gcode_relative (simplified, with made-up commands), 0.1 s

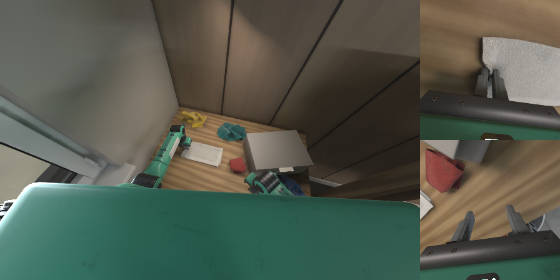R 318 -205 941, 16 3 -99, -67 -73 -14, 59. L 596 195 817, -2 -13 -99, -19 -97 14, 9. Base. Head 3 58. Camera 122 3 1702, 53 3 -85, 5 -100 0

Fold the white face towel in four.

T2 G91 G1 X0.0 Y-0.6 Z0.0 A0.0 B0.0 C0.0 S6.5
